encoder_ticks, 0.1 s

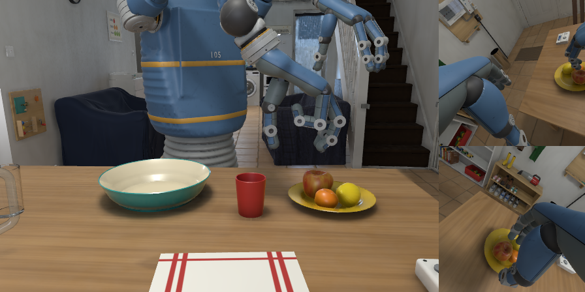R joints 118 -8 -25 81 -94 50 68, 789 -280 899, -2 0 -100, 70 71 -2, 84, tips 27 20 198, 42 129 199, 11 129 200, -18 64 107. L joints 141 6 35 106 92 35 -88, 700 48 1070, 0 0 -100, -100 0 0, 154, tips 26 17 196, 37 -167 198, 7 -168 200, -22 -169 194. Torso joints 280. Camera 1300 -939 1086, -75 62 -24, 64 77 -2
3388,1959,1763,2971,978,2619,2818,84,27,20,198,42,129,199,11,129,200,-18,64,107,3657,2113,2445,3254,3089,2448,1049,154,26,17,196,37,-167,198,7,-168,200,-22,-169,194,280

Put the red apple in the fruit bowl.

3333,1954,1773,2879,970,2624,2832,84,27,19,198,42,130,199,11,130,200,-18,65,107,3657,2114,2446,3253,3092,2449,1046,154,26,17,196,37,-167,198,7,-168,200,-22,-169,194,280
